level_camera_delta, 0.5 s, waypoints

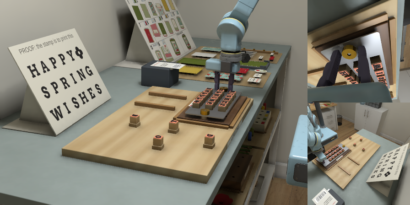R 251 406 1417, 1 100 -1, 87 -1 -49, 35. Camera 1287, 1 31 95, 100 -2 0

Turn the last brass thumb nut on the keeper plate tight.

R502500512500418501500
